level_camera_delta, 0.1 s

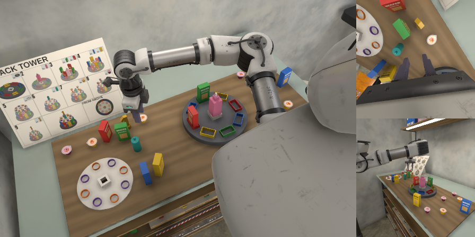R -176 728 598, 0 100 0, 12 0 99, 34. Base. Camera 862, -4 78 62, 100 6 0

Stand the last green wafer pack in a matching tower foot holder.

R456512494500476501500 B500500500
